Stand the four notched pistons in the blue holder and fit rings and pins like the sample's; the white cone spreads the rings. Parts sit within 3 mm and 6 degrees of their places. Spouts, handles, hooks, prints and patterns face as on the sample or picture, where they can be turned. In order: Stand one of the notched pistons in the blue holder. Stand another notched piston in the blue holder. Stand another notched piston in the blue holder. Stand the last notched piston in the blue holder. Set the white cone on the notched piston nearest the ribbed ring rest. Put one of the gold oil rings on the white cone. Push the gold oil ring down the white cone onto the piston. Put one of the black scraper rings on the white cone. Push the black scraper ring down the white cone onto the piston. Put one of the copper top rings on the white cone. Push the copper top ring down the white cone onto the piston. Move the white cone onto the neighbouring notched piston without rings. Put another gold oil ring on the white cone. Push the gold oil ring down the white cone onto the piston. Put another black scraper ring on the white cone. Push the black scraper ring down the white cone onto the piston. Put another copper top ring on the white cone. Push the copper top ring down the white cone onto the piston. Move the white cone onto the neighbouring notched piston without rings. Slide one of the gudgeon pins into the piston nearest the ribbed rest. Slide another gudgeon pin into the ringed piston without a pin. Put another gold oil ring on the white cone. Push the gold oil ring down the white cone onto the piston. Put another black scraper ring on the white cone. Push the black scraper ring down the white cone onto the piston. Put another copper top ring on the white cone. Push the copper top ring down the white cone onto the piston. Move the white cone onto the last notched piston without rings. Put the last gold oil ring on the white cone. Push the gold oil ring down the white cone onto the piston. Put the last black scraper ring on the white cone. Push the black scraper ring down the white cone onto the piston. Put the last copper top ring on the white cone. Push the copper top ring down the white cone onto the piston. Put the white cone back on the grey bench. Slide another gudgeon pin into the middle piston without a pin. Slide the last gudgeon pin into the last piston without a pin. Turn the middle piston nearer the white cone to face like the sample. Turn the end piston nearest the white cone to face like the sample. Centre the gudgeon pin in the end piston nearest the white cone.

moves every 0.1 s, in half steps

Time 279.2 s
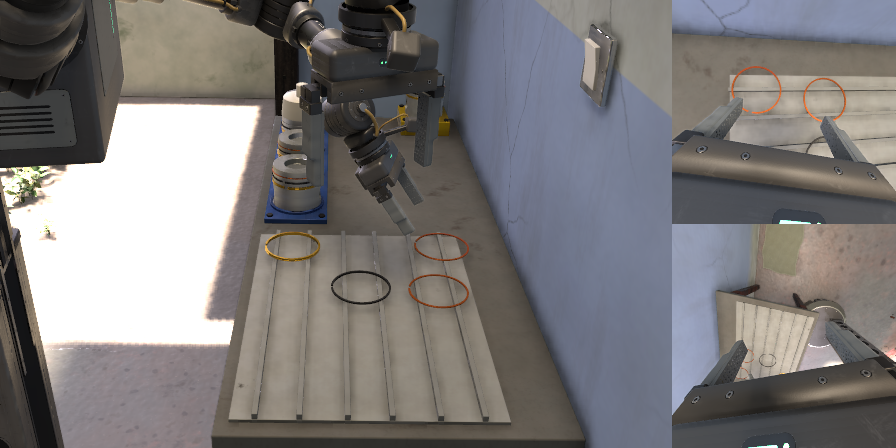C528 R509577418500600500410500457110e466498375 L538653536556582487478500403109e477577605

L538516402500484500500
L536520402500486500500
L533526409500486500500
L530532422500488500500
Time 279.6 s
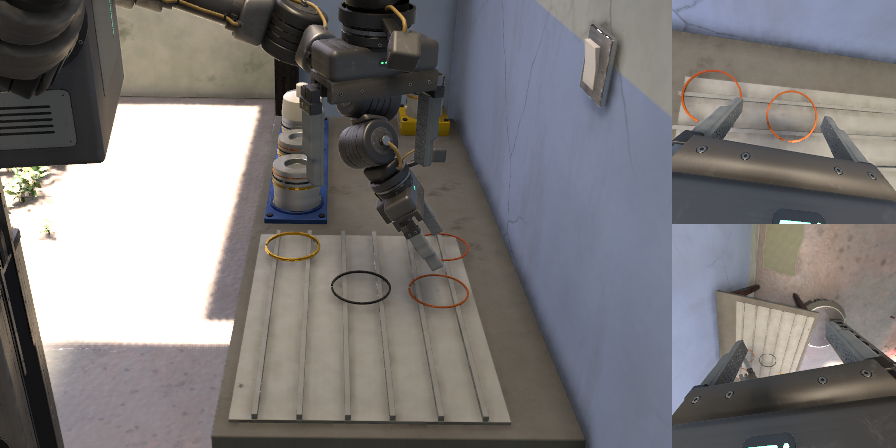C528 R509577418500600500410500457110e466498375 L546657518556582492487500401109e483582580

L518536453500492498500
L506534482
L502520500
L500506502500500500500
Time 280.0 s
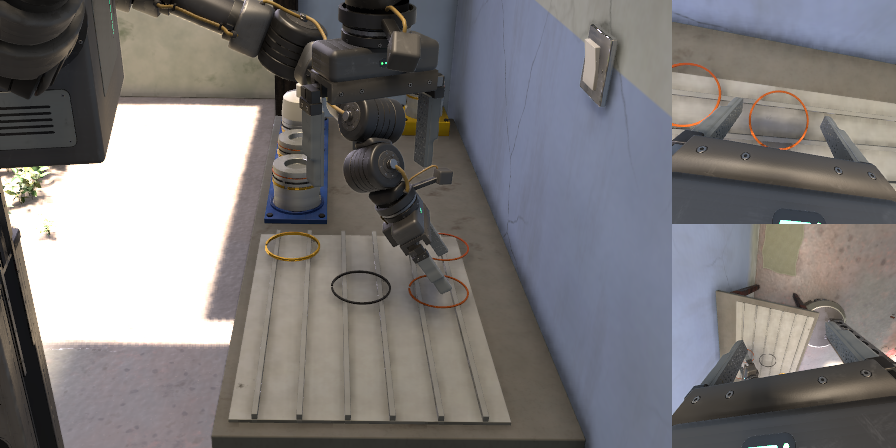C528 R509577418500600500410500457110e466498375 L548663512557582494491500400109e483585571

hold
hold
L498512500
L498526500
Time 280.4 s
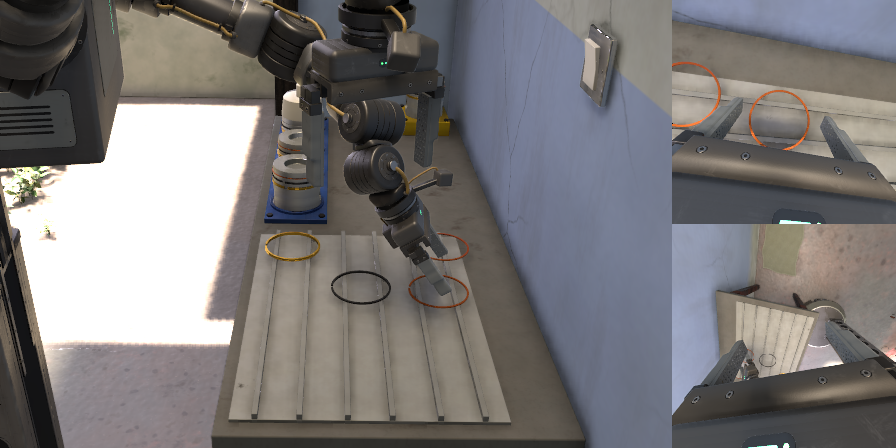C528 R509577418500600500410500457110e466498375 L548665512557582495491500400109e483586570

L496536501
L498538500
L498536500
L500524500
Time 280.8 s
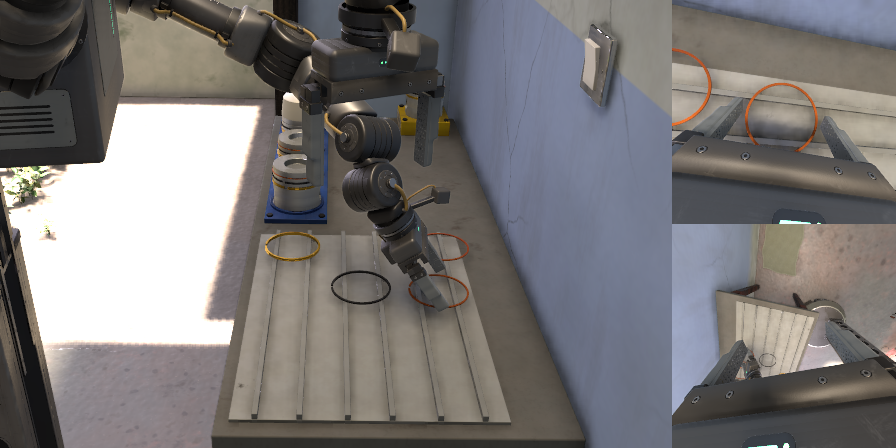C528 R509577418500600500410500457110e466498375 L548673512557582495491500400109e481590568

L498512500
L498504500
hold
L500500500500500500490
hold
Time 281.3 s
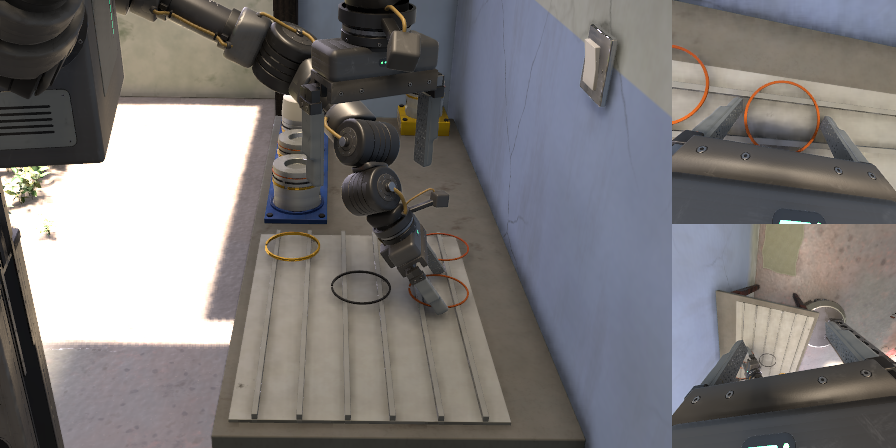C528 R509577418500600500410500457110e466498375 L548674512557582495491500400109e480590568

hold
hold
hold
hold
L497480507500502500500
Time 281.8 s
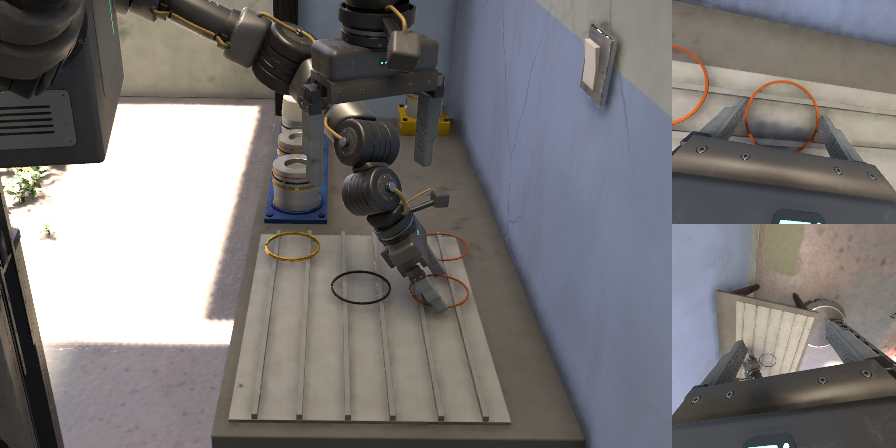C528 R509577418500600500410500457110e466498375 L548674512557582495491500400100e480590568

L494462518
L484456547500504500500
L470462576500508500500
L464468596500510500500
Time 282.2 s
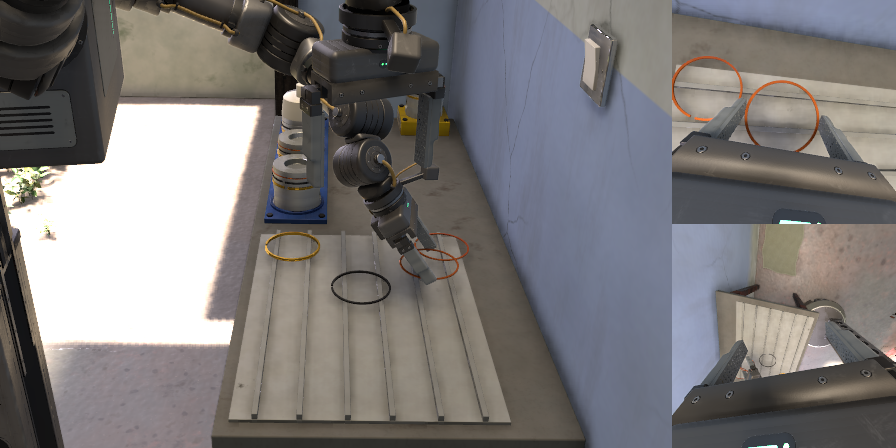C528 R509577418500600500410500457110e466498375 L543665523557582492486500401100e481586582

L463470602500512500500
L461472603500512500500
L461472603500512500500
L461472601500512502500e459462611
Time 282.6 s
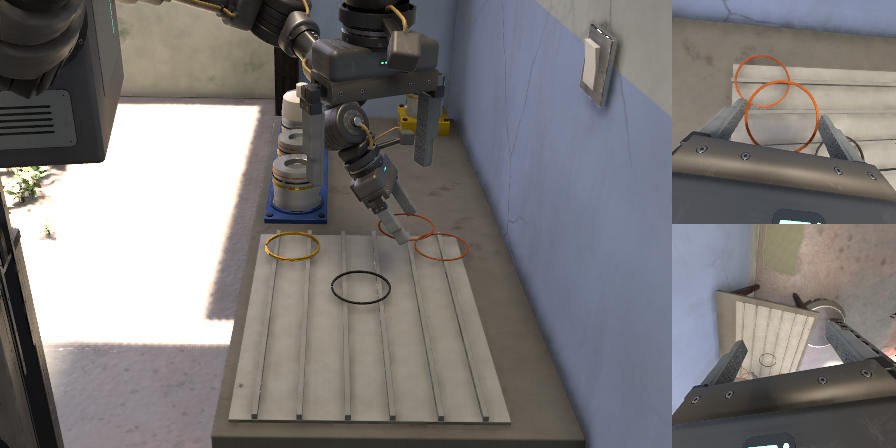C528 R509577418500600500410500457110e466498375 L536659542557582488479500402100e475580607

L461472603500512502500e451462605
L463472600500512500500e443464603
L461474601500512500500e435464598
L461472603500512500500
